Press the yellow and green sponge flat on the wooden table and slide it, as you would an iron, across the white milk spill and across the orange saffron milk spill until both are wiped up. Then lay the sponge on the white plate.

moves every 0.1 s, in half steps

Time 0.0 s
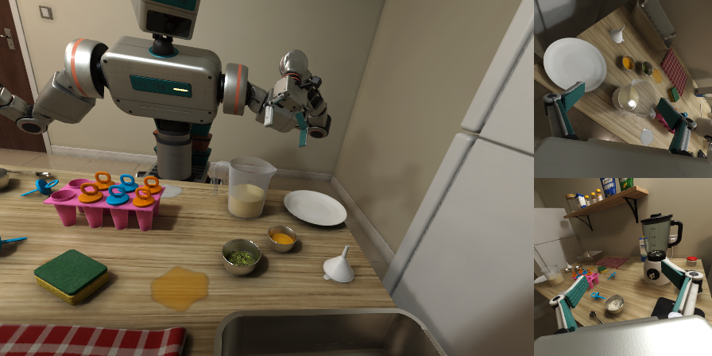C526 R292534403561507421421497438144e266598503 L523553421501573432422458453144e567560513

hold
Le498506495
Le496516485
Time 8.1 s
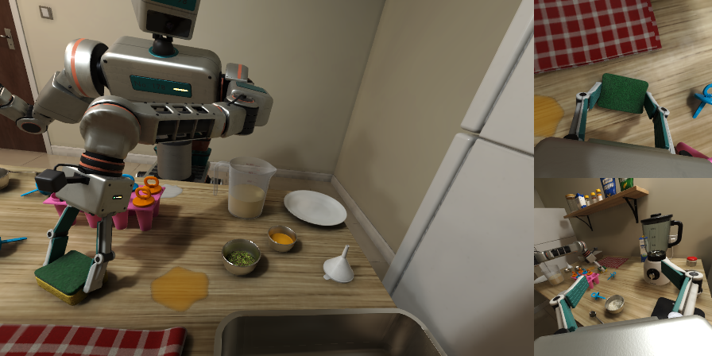C526 R292534403561507421421497438144e266598503 L430600325485591462407500537086e487542420

hold
hold
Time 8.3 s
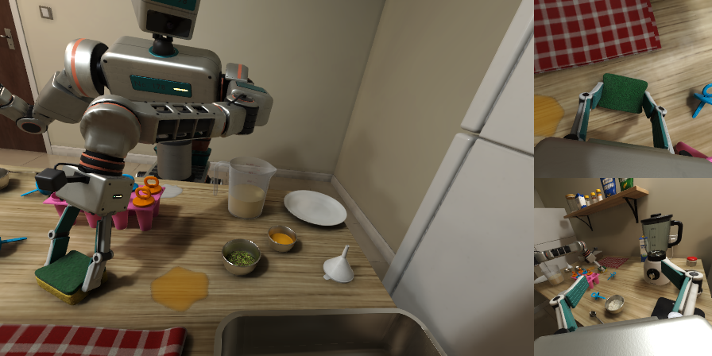C526 R292534403561507421421497438144e266598503 L430600325485591462407500537079e487542420

hold
hold
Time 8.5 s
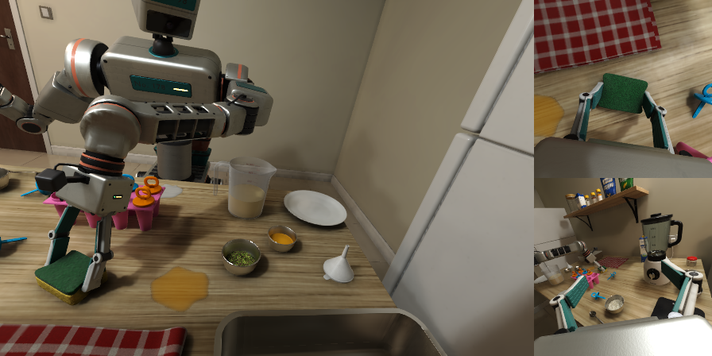C526 R292535403561507421421497438144e266598503 L430600325485591462407500537079e487542420

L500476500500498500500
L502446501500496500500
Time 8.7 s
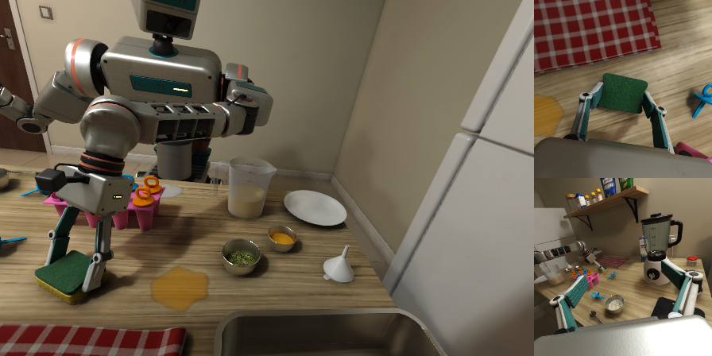C526 R292535403561507421421497438144e266598503 L430599325485591462407500536079e487542420

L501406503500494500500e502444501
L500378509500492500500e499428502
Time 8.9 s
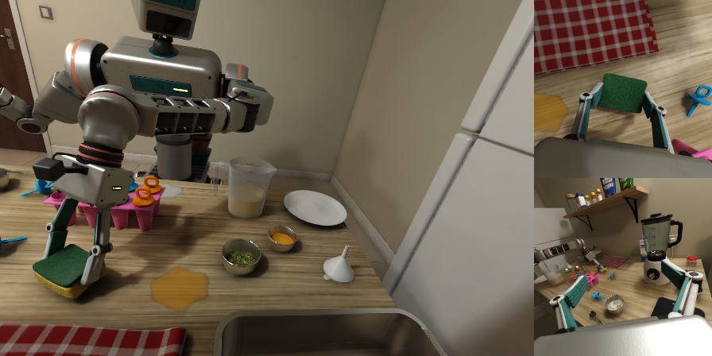C526 R292534403561507421421497438144e266598503 L431593325486591462406500535080e487539419

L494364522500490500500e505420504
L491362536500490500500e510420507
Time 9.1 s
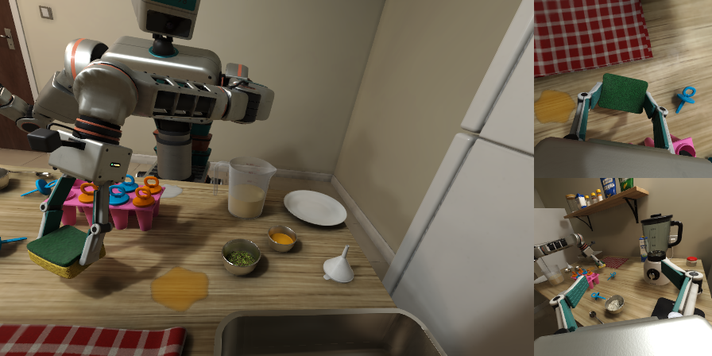C526 R292534403561507421421497438144e266598503 L430583326486591461405500533083e488533420

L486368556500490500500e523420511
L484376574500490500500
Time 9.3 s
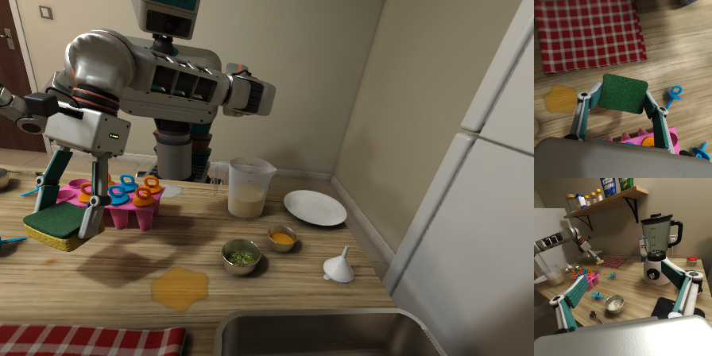C526 R292534403561507421421497438144e266598503 L429572329487591460405500530083e489527420

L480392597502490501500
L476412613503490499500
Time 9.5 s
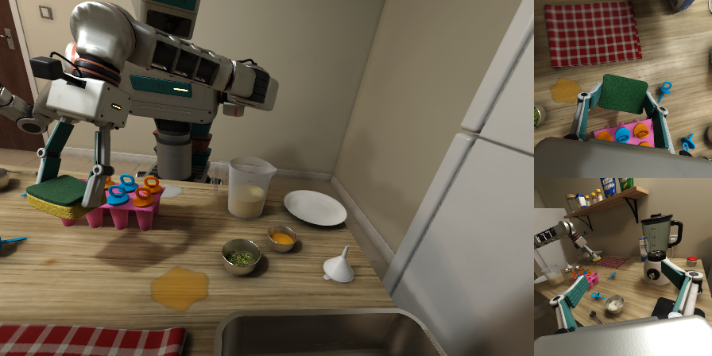C526 R292534403561507421421497438144e266598503 L428563336488591460404500527083e493521422

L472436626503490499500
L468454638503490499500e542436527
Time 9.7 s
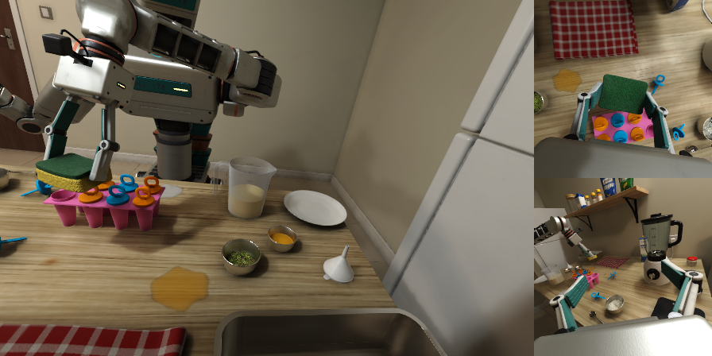C526 R292535403561507421421497438144e266598503 L426557345490591459403500524083e497516424

L468474644503490499500e538438527
L468490647504488500500e531440528
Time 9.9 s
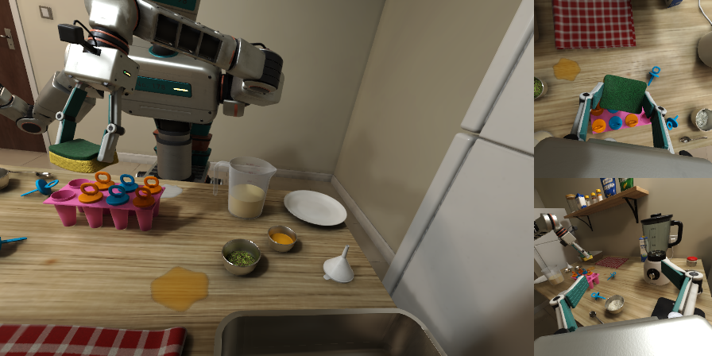C526 R292534403561507421421497438144e266598503 L423553356491591459402500522078e500511426

L468504649504488500500
L468516647504490500500
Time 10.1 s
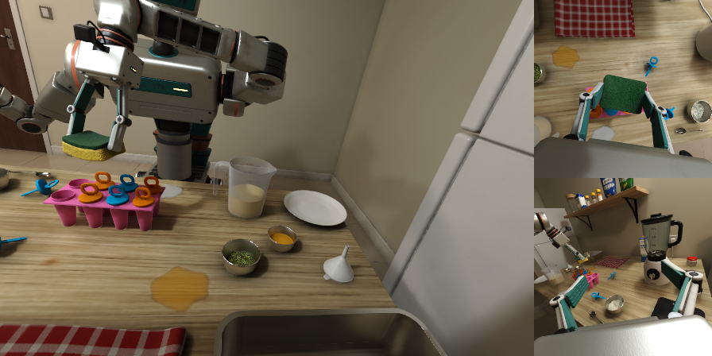C526 R292534403561507421421497438144e266598503 L421553368492591459402500518078e502506428

L468532644503490499500
L468550638503490499500
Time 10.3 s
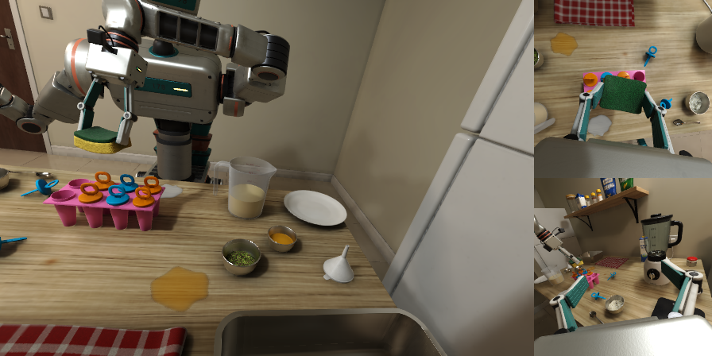C526 R292534404561507421421497438144e266598503 L418555379493591458401500516078e503503430

L471572628503490499500
L473592616504490500500
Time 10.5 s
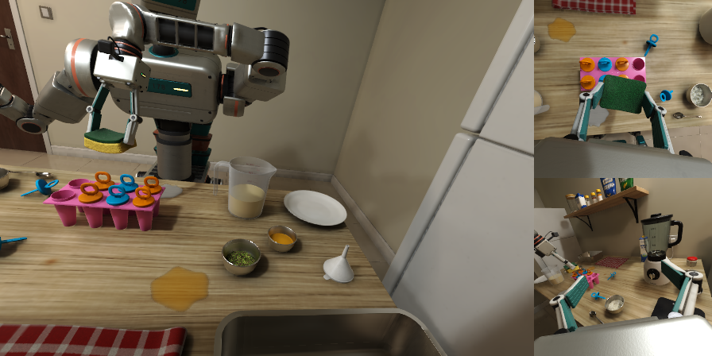C526 R292534403561507421421497438144e266598503 L416559389495591458401500513078e502501431

L478612596504490500500
L484626574502490501500
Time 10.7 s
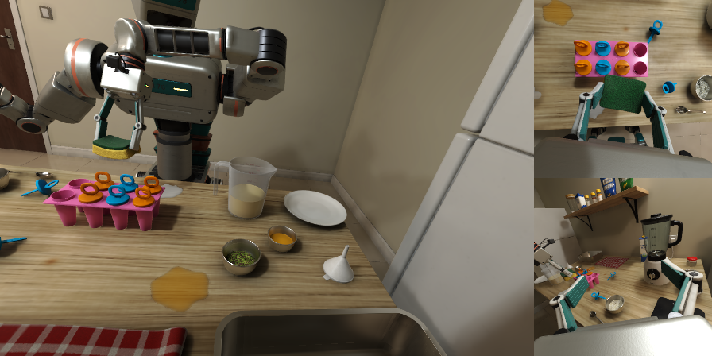C526 R292534403561507421421497438144e266598503 L414567398496591459401500510078e500501430

L487634554502490501500
L491632536502490501500
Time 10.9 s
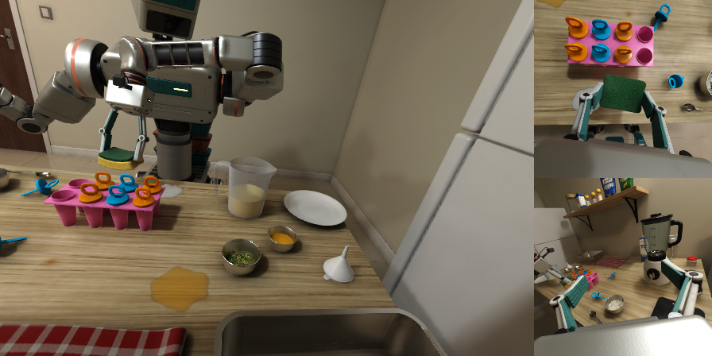C526 R292535403561507421421497438144e266598503 L413575402497591459400500508078e498504428

L494622522502492501500
L497606510502492501500
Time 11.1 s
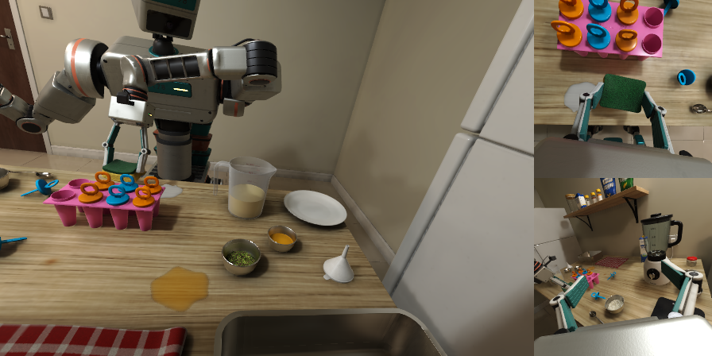C526 R292534403561507421421497438144e266598503 L412588405498591459400500505078e495509425

L500586504500494500500
L501566503
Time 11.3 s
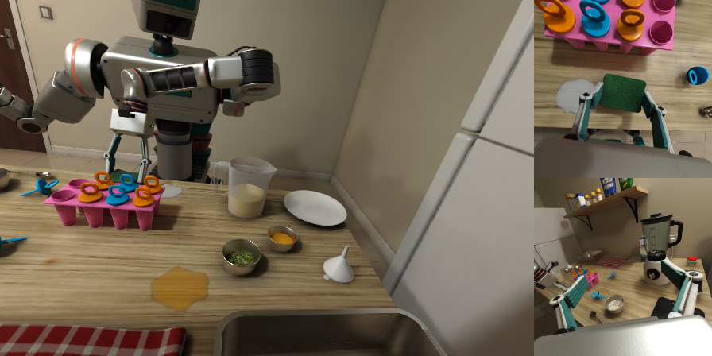C526 R292534403561507421421497438144e266598503 L412595405499591459400499502078e494513424

L499542502500498500500
L499522502
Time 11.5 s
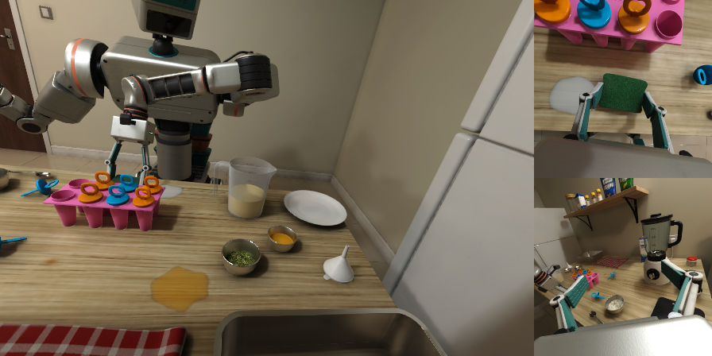C526 R292534403561507421421497438144e266598503 L412599405499591459400500502079e493516423

hold
hold
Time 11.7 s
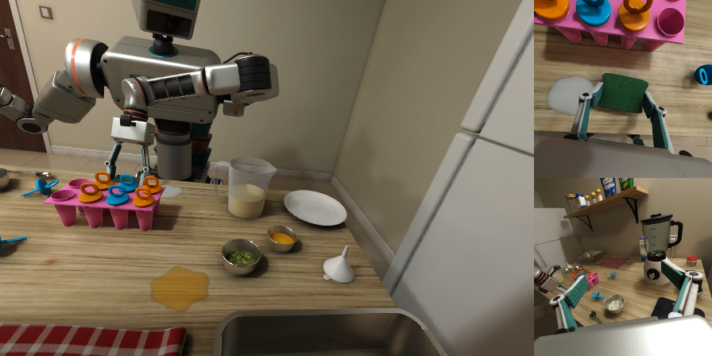C526 R292534404561507421421497438144e266598503 L412600405499591459400499502079e493516423

hold
hold
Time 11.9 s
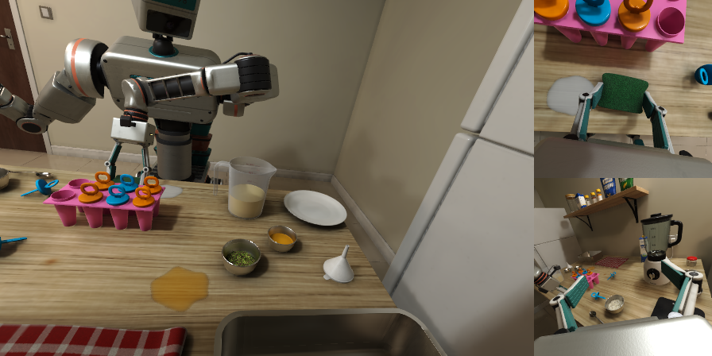C526 R292535403561507421421497438144e266598503 L412600405499591459400499502079e493516423

L523504502
L547504503
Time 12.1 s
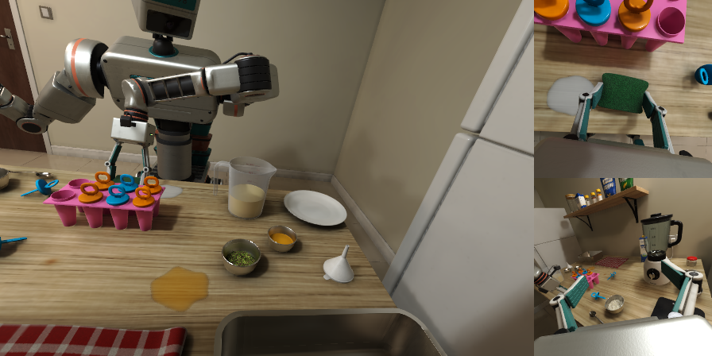C526 R292535403561507421421497438144e266598503 L412600405499591459400499502079e493516423

L572504504
L586504502
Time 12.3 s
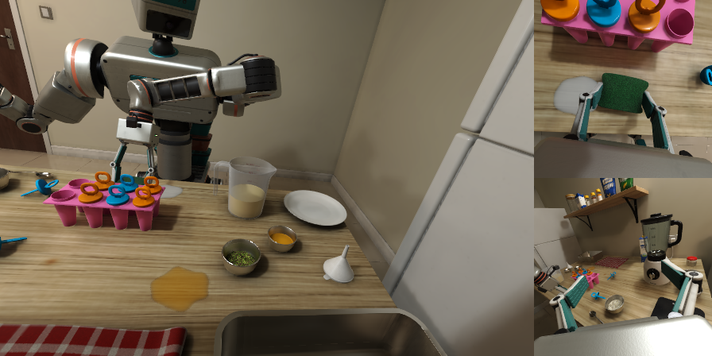C526 R292535403561507421421497438144e266598503 L417600406498591459400499502079e498517424

L591504500
L594504499
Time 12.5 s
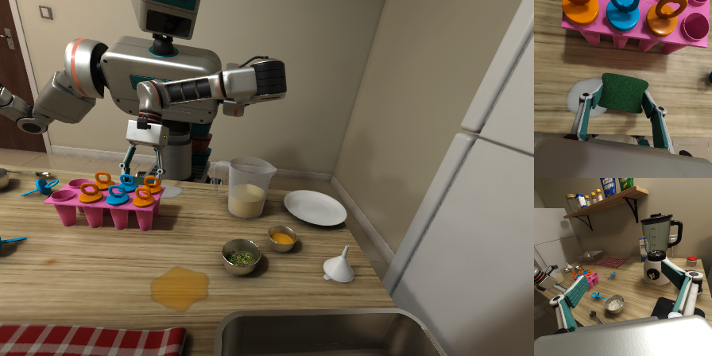C526 R292534403561507421421497438144e266598503 L423600406498591459400499502079e505517426

L596504500
L596504500
